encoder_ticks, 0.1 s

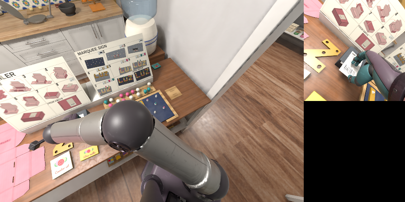R joints -93 48 15 76 -57 40 77, -11 648 106, 1 0 -100, 46 89 0, 38, tips 15 19 124, 24 73 126, 6 73 126, -10 40 66, -22 39 59. Torso joints 688. Base. Camera 0 187 717, 46 22 -86, 44 -90 0
995,2588,2218,2915,1394,2499,2928,38,15,19,124,24,73,126,6,73,126,-10,40,66,-22,39,59,688,0,0,2048

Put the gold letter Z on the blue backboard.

1042,2667,2338,2791,1420,2468,2658,39,15,20,124,24,72,125,6,73,125,-10,40,66,-21,39,60,688,0,0,2048
